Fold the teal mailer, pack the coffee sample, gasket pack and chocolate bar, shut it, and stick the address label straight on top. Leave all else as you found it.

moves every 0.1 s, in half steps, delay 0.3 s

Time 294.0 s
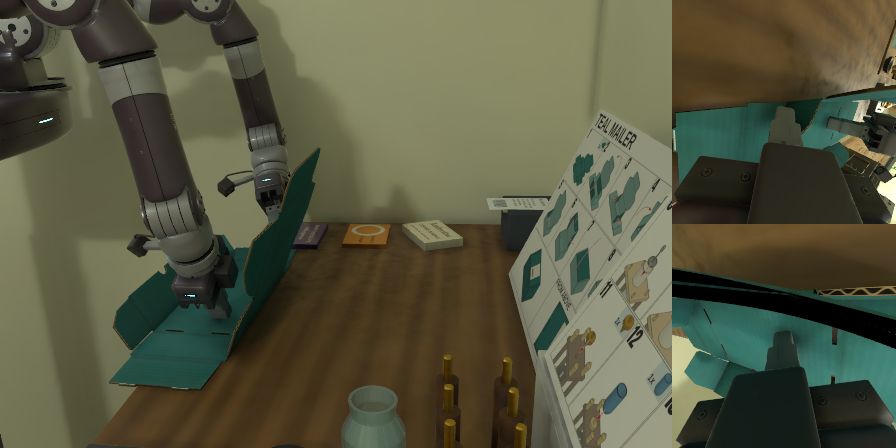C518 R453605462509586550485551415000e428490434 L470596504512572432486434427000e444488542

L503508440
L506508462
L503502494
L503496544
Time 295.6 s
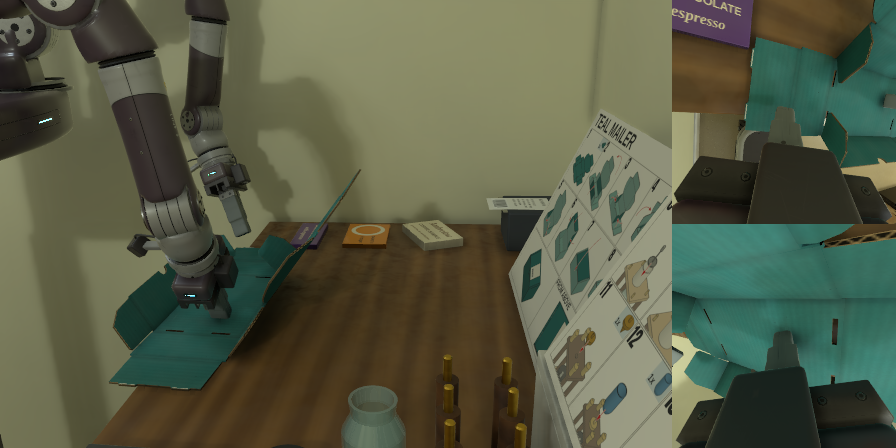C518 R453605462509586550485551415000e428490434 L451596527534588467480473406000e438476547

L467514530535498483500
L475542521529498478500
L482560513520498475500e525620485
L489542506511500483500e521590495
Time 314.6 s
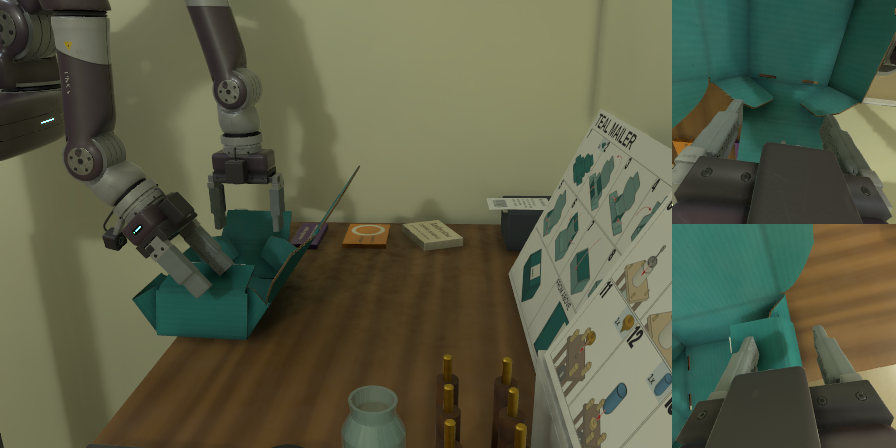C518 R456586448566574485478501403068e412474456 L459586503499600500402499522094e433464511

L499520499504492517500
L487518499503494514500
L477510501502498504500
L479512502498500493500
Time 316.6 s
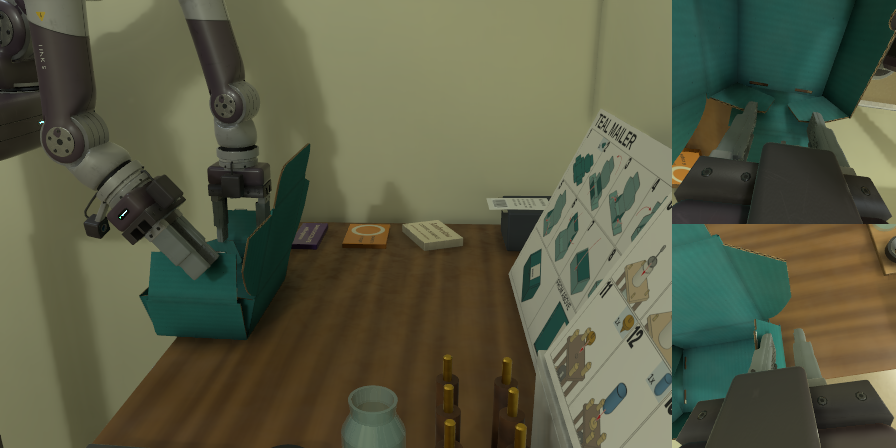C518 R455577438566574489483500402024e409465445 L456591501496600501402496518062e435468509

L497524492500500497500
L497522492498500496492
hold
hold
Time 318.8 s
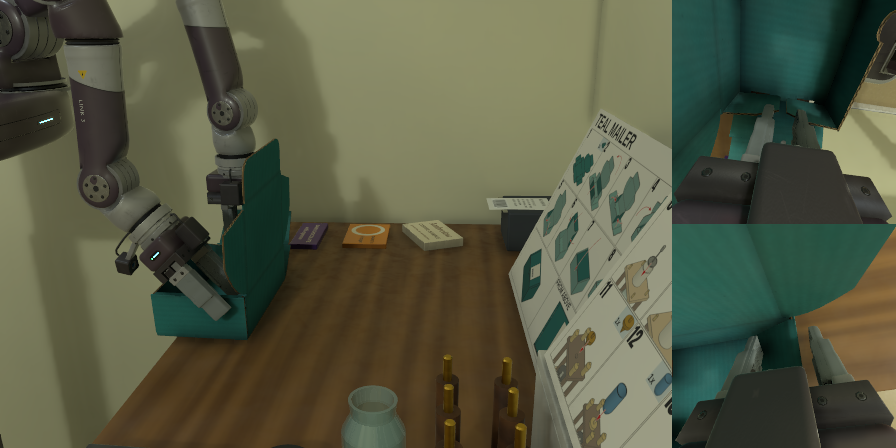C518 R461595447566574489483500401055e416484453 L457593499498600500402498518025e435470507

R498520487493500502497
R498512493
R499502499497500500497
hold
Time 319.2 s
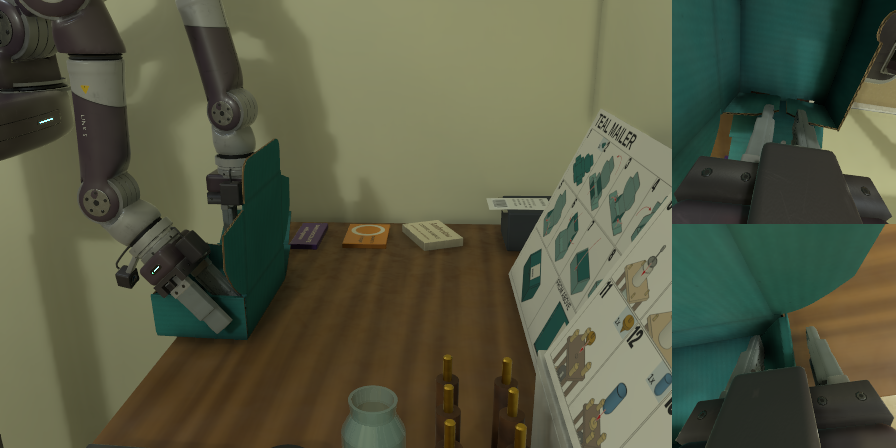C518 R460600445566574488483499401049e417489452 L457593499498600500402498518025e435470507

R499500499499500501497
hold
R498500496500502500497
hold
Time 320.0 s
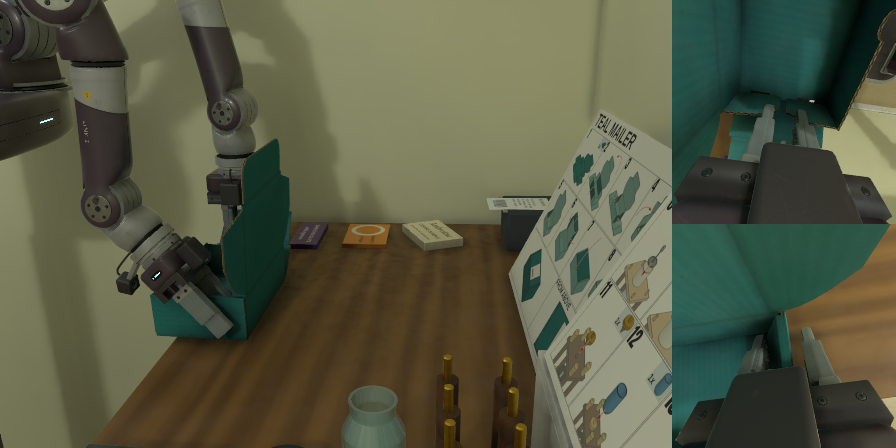C518 R460601445566574487483497401039e417489452 L457593499498600500402498518025e435470507

R498500496499500501497
hold
R498500496499502499497
R498500496499502499500
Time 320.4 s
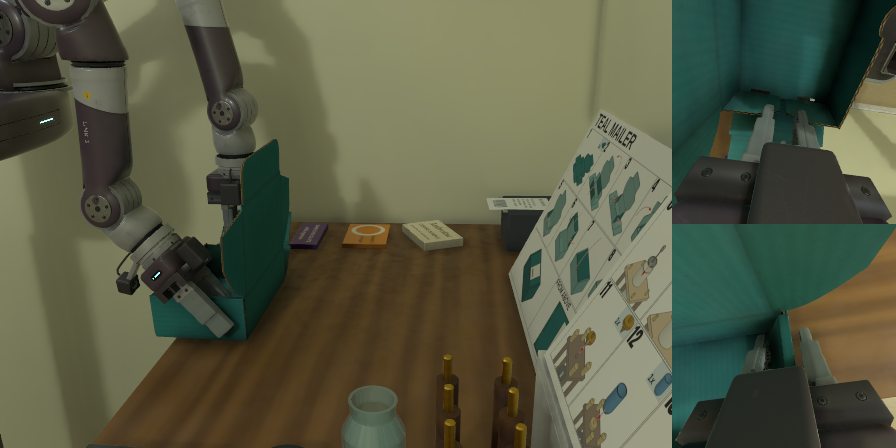C518 R460601445566574487483497401035e417489452 L457593499498600500402498518025e435470507

R498500496499500501497
R498500496499500501500
R498500496499502499497
hold
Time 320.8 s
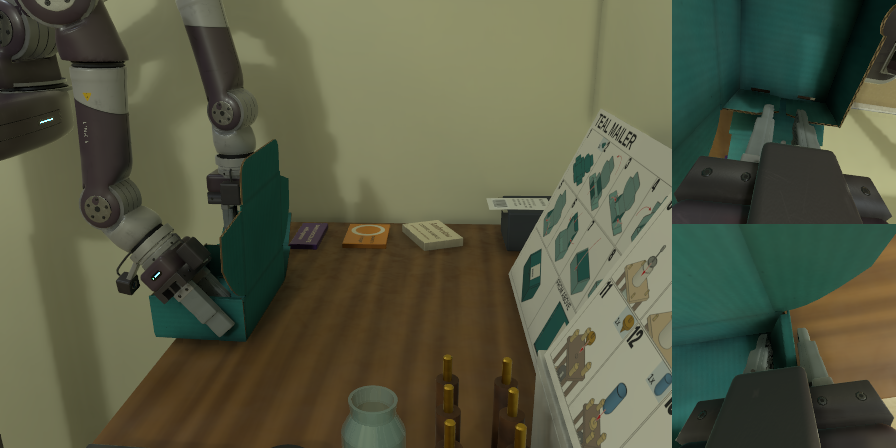C518 R460601445566574487483497401031e417489452 L457593499498600500402498518025e435470507

hold
hold
hold
hold
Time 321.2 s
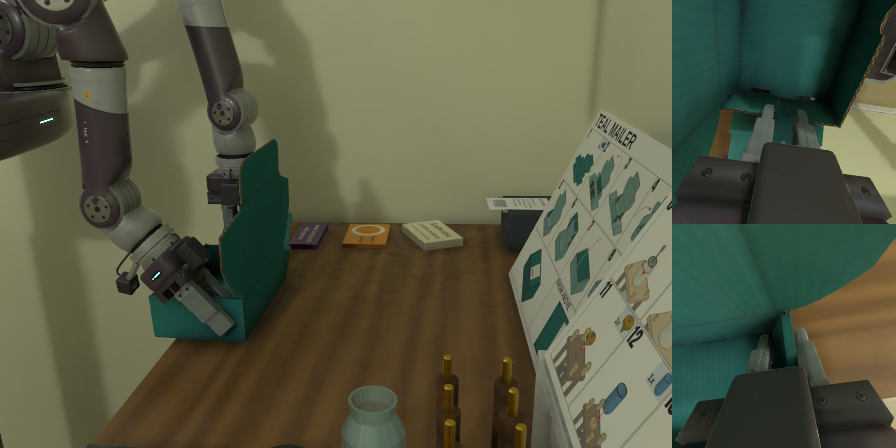C518 R460601445566574487483498401029e417489452 L457593499498600500402498518025e435470507

R498500493493500502494 L494504503
R498500493490500502500 L494496503
R498500493487502502494 L495492506
R498500493487502502500 L496486504
R497502494
R497502494492500503494
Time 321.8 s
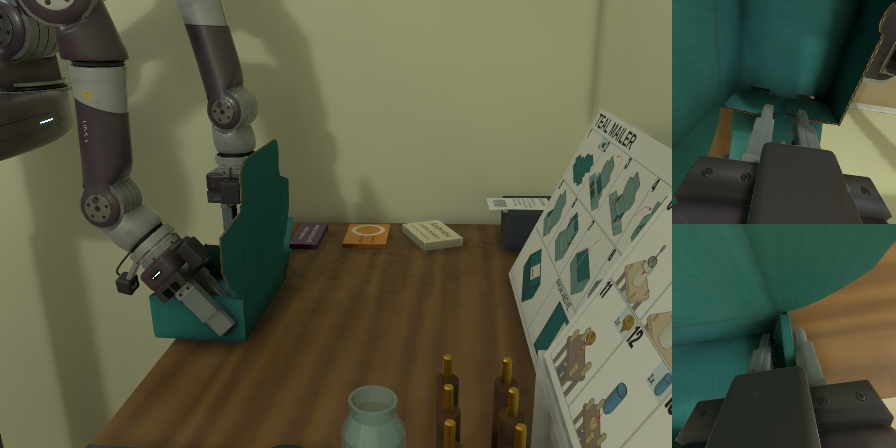C518 R460601444566574485483495402025e417489453 L457592499498600500402498518027e435469507

hold
R499502499493502502494 L500498500
hold
R499502499494500500494
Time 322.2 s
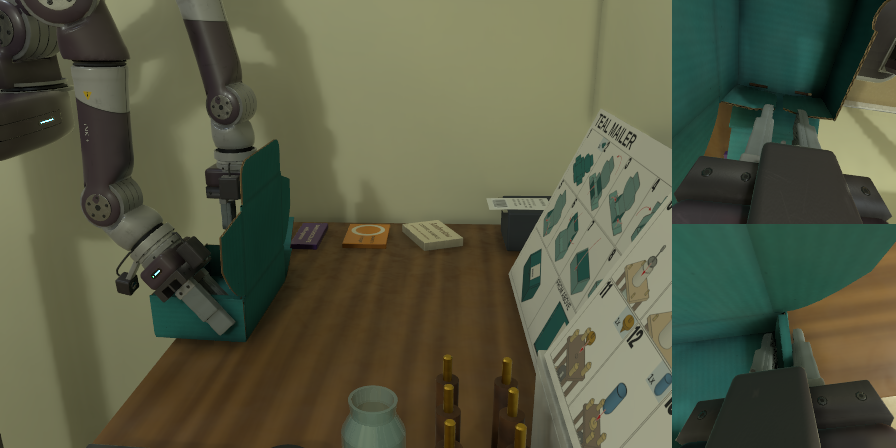C518 R460600444565574484484492402022e417489453 L456591499498600500402498518027e434468508

hold
R499500499497500500494
hold
hold
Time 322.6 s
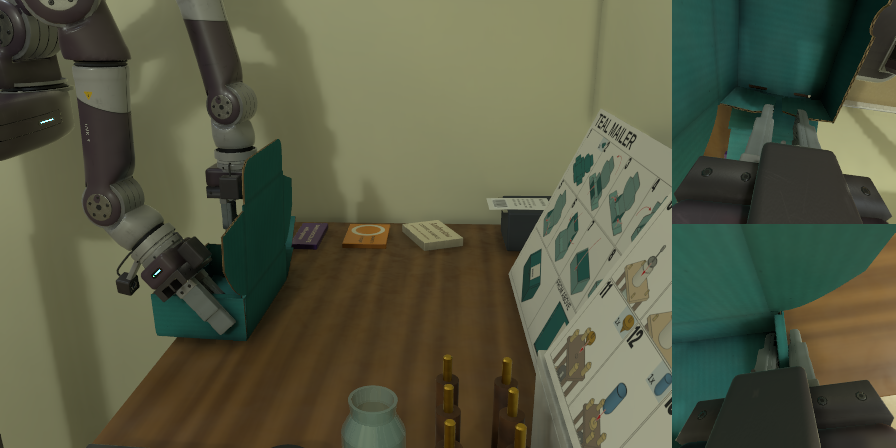C518 R460601443565574482483491402015e417489453 L456591499498600500402498518027e434468508

hold
hold
L497498500
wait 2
R499508499494500500507
R499516499
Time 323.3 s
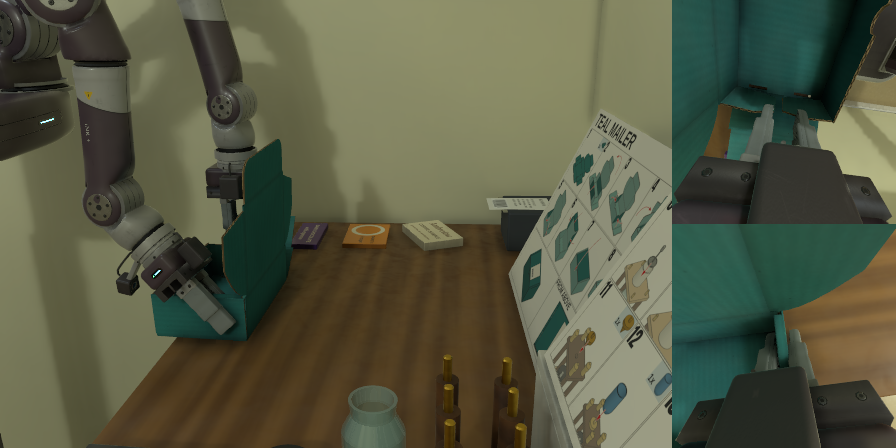C518 R460601443565574482483492402015e417489453 L456591499498600500402498518027e434468508

R499524499493500502500
R499528499493498502507 L500500500
hold
R499520499
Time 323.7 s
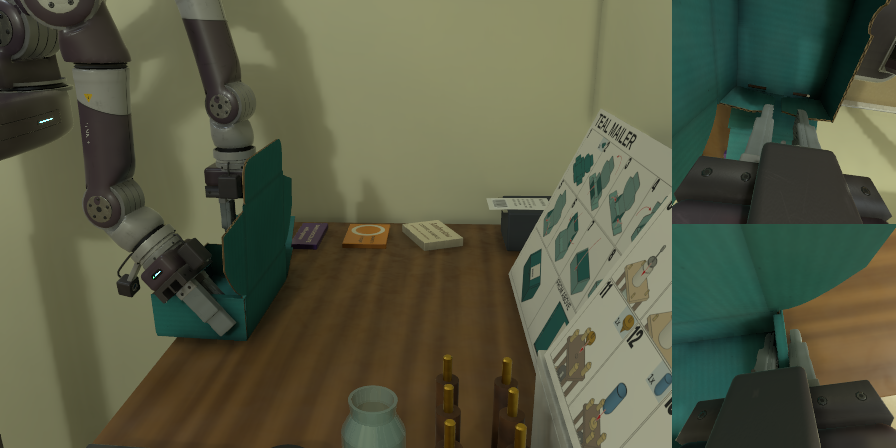C518 R460601443565574481482491402016e417490454 L456591500498600500402498518027e434468508

R499520499496500499500
hold
hold
R499518499496500496490 L503476508500484500497
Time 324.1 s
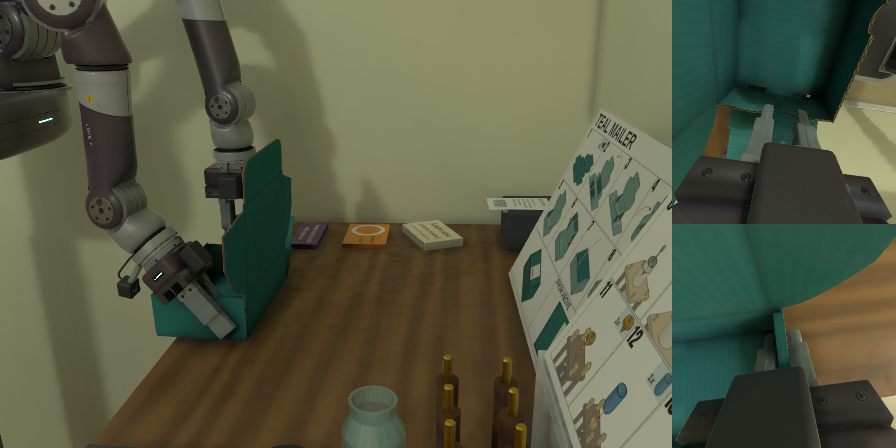C518 R460602443564575481483490402017e418490454 L456591500498600500402498518027e434468508

R499516499497500497500 L505454518500468500494
R500516500498500496500 L504460520501458501500
R500514500496498496500 L504478517501450501495
L504486517501442501500
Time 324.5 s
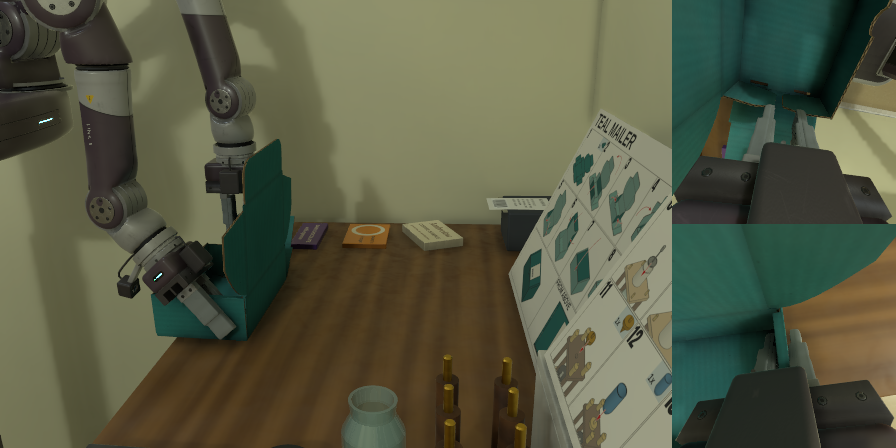C518 R460602443563575482482492402015e418490453 L456586501498600500400498506021e433464510

L505486518500434500494
R500512500496498496500 L506486520501430499500
L505486521503428500500
R500510500496496496500 L505486521501426501500
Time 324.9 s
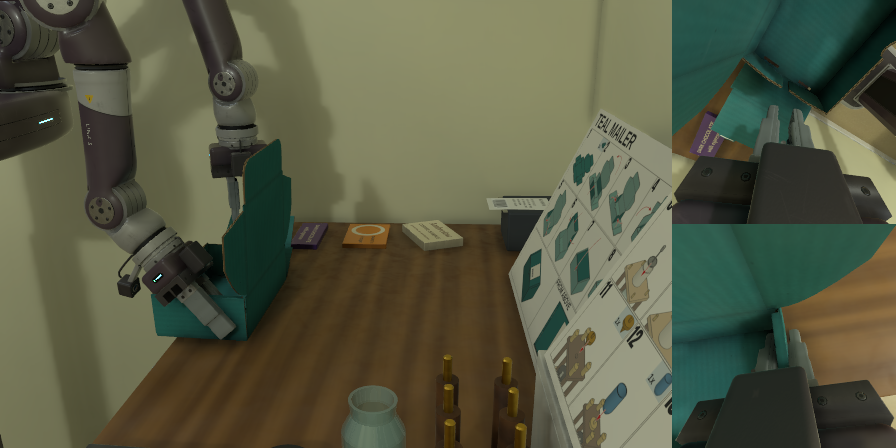C518 R460602443563575483482493402015e418490453 L457582505498600500407498463009e432460513

L507488522500428497491
R500508500496498496500 L507488528497434489500
L506490535494442480500
R500508500496498496500 L507494537492462471500
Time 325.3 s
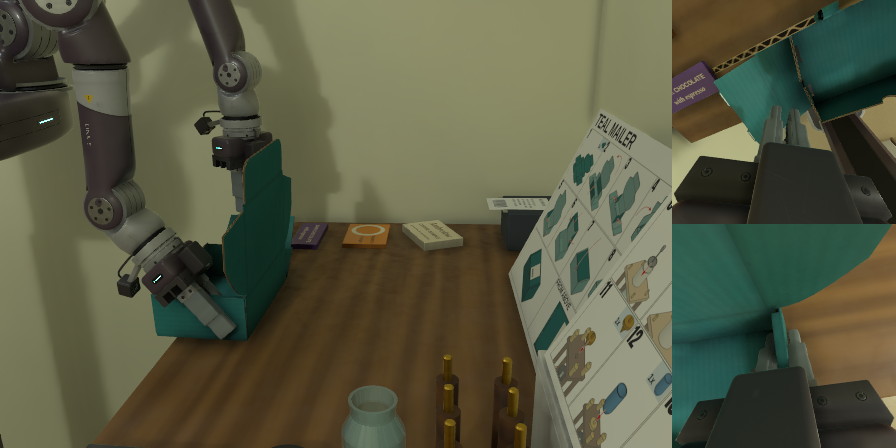C518 R460602444564576485482495402014e418490452 L459579510499600500440500420000e431458516

R501506501 L507498539494480462500
R501506501497498494500 L506498544494486456500
L503498549495486452500
R501504501497498494500 L481504550494488456500
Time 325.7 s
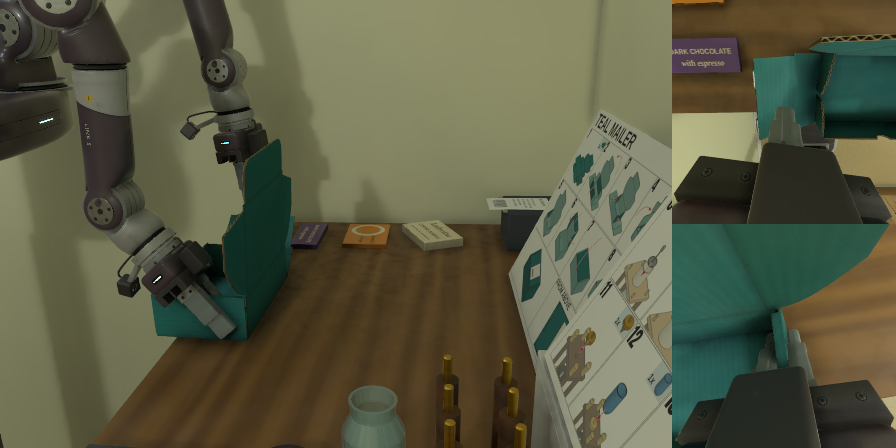C518 R460602444564576486482497402013e418490452 L461578517520598497468504405000e429455522

R500504503498498496500 L448512550493492466500
L425520545489494476500
R500502500500498494500 L414522543487494482500
R500502500 L435542532488496481500
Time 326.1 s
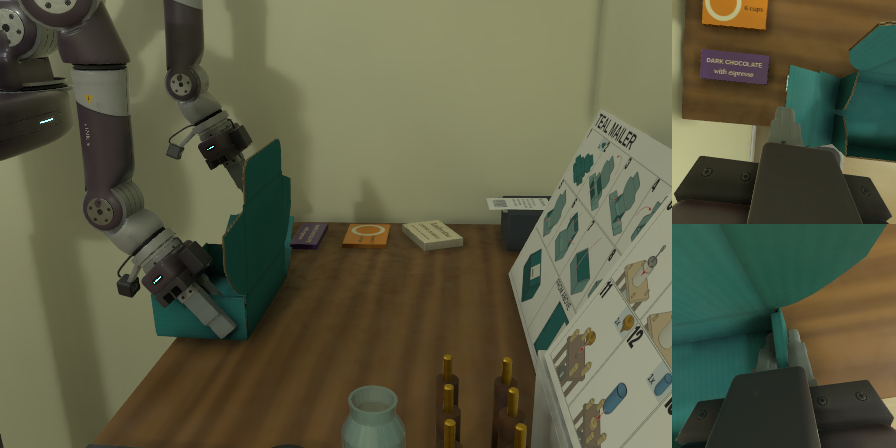C518 R460602444564576487482498402013e417490451 L456579528549587495479507403000e431459531

R501500501501500496500 L474568517492498476500
L518568498496498480500
R500500500501500496500 L559544481501500487500
L559522478
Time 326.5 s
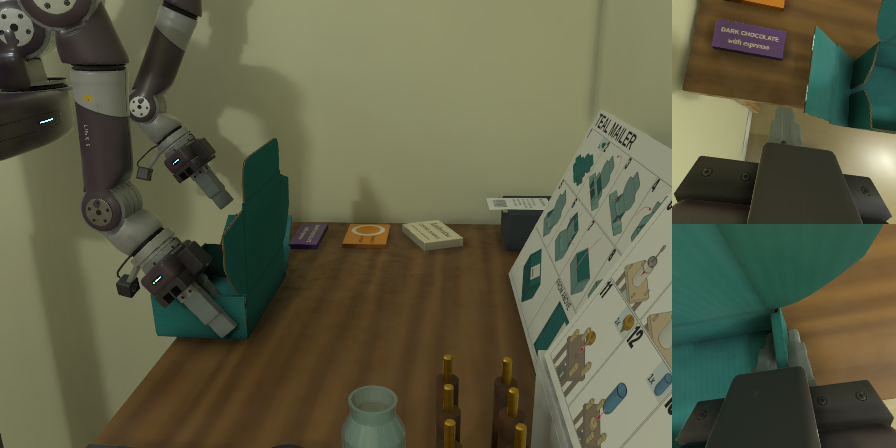C518 R460602444565575488483499401013e417490451 L444588535562578490483501401000e434479547

L526506486
R500500500 L504500496
R500500500500500497500 Le464492492
hold
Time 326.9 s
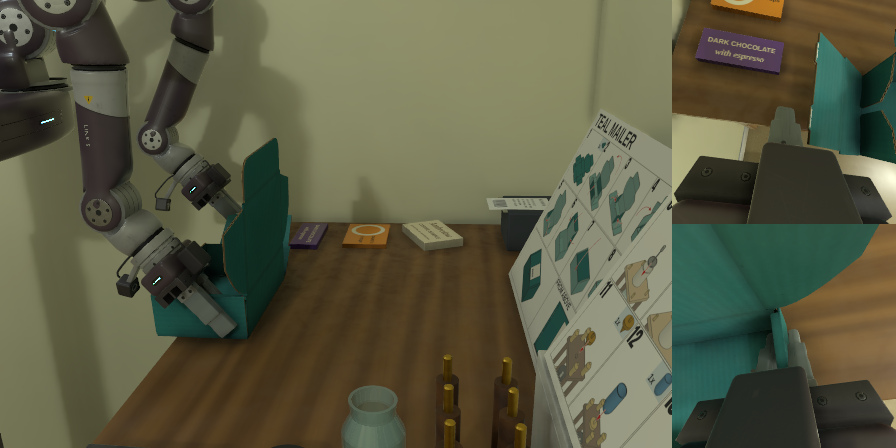C518 R460602444565575489483500401013e417490451 L454595532566575490483502401000e437486541

hold
hold
L494484480
L489466462499498499500
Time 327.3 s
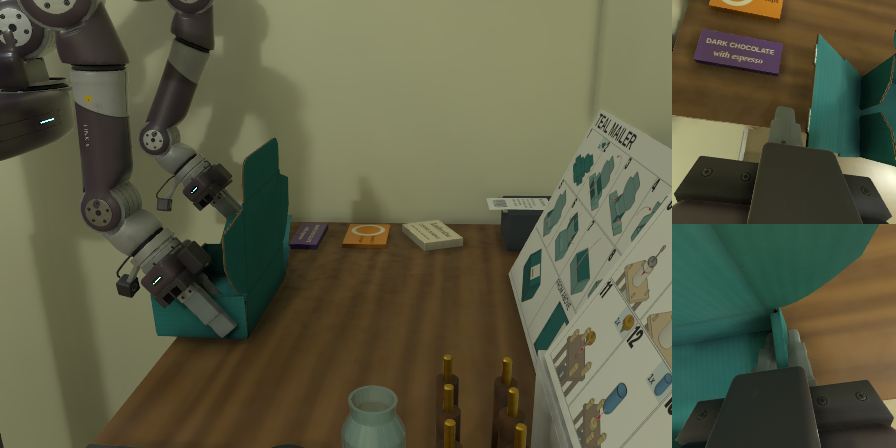C518 R460602445565575489483500401013e417490451 L454595532566575490483502401000e437486541

L488454454
L491452454499500501500
L494454454
L495456449497500500500
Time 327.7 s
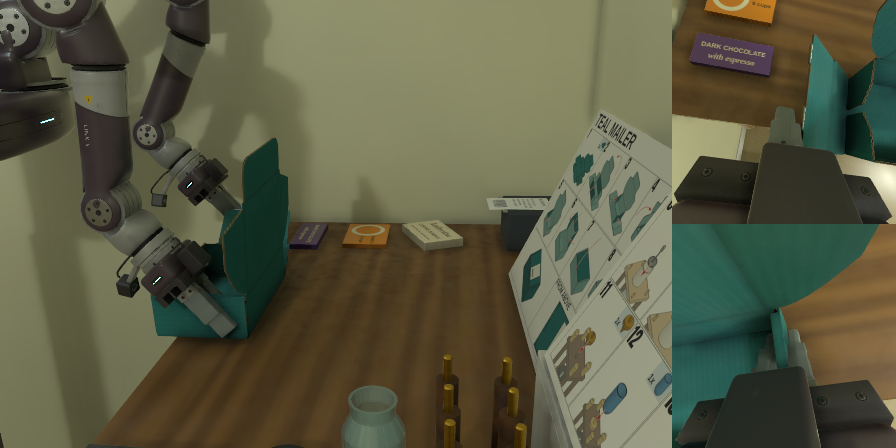C518 R460602445565575489483500401013e417490451 L453589526566574490484502401000e436480532

L499462442
L505470439
L510478439
L516482439500502500513
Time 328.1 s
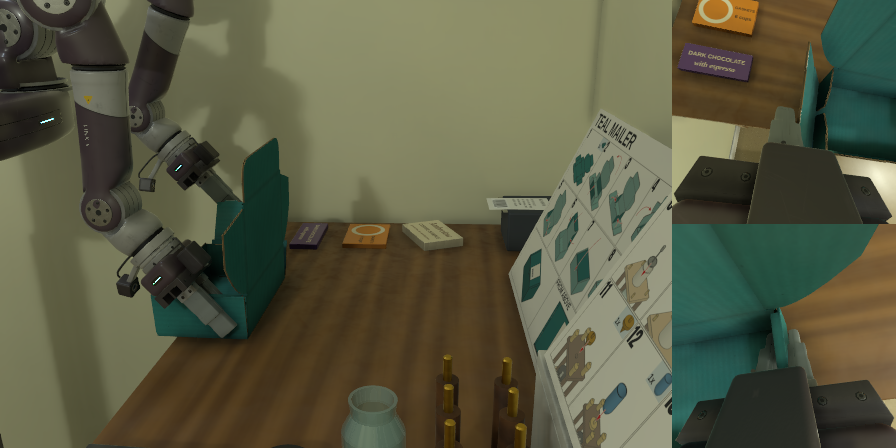C518 R460602444565575488483500402013e417490451 L452579516566575490484500401000e431470518

L522490444
L529496451499500499538
L533508465
L529518478500500500521
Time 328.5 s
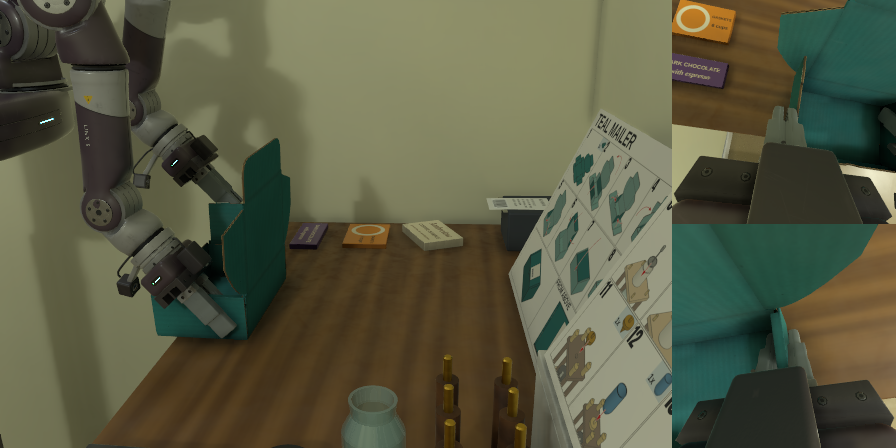C518 R460602444564576487480500402013e417490451 L455576503566575490484501401013e426464505

L525528485
L521536486500500500504
L517540491
L512542492
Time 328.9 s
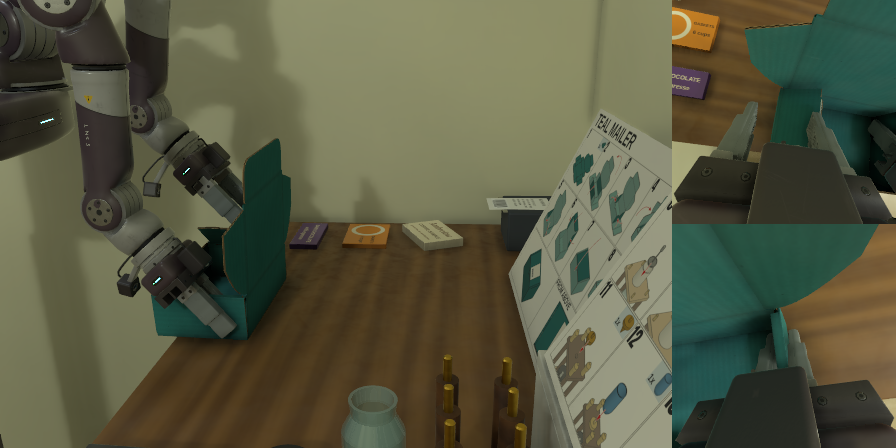C518 R460602444564575488482500402013e417490451 L462580497566575490484501401062e427467501

L510538495
L508534497500500500497
L507528498
L504526498501500499497
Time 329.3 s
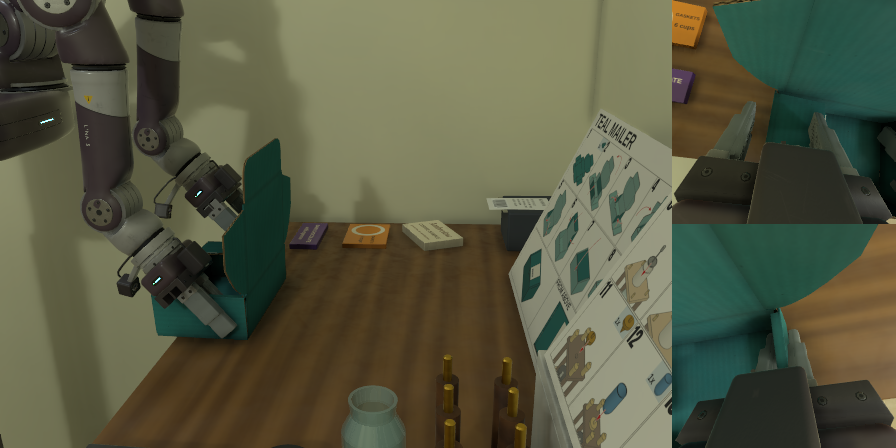C518 R460602444565575488482500402013e417490451 L465589495566575490484500401066e430476500

L503524497
L500524500500500500497
L500520508
L502518515500500500497
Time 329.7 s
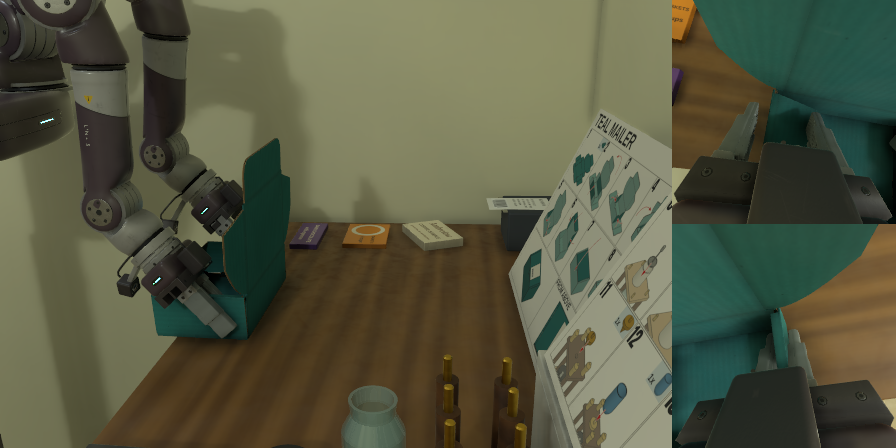C518 R460602444565575488482500402013e417490451 L467595494566574490484501401060e431483499

L502520515504500498500
L502520513507500498497
L502512507506500500500
L500502503503500500497
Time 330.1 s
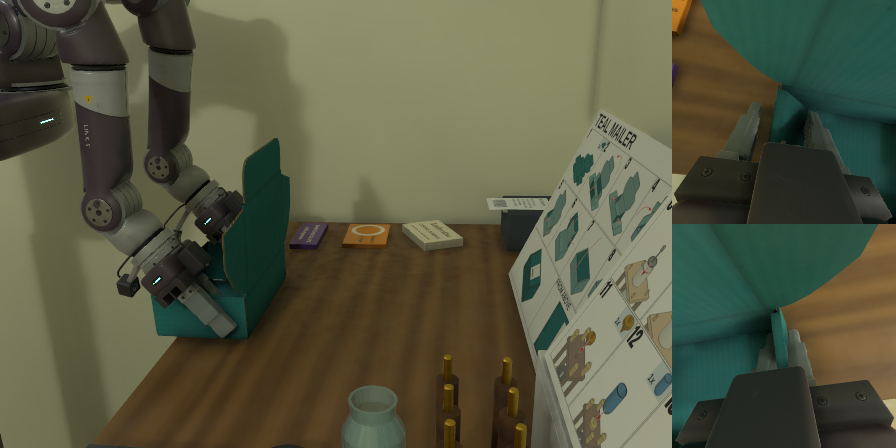C518 R460602444565575488482500402013e417490451 L467600496566574490484501401054e433487500

hold
L499498501500500500497
hold
L499498501500500500497
